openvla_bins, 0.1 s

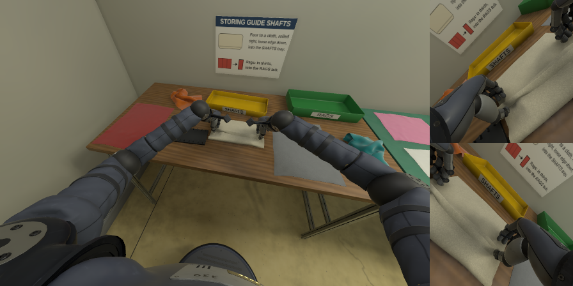R 221 -42 706, 2 60 80, 4 -80 60, 20, tips 15 29 124, 21 64 125, 4 65 125, -12 64 121, -28 67 109. L 3 -79 739, 2 60 80, -38 75 -55, 21, tips 15 -29 124, 21 -64 126, 4 -65 125, -13 -65 122, -28 -66 110. Base. Head 12 48. Camera 1364, 0 -67 -74

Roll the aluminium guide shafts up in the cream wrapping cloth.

129 127 129 128 128 128 53 128 128 128 128 128 128 128 128 128 128 128 128 128 128 128 129 127 130 129 128 128 55 128 128 128 128 128 128 128 128 128 128 128 128 128 128 128 128 128 128 128 128
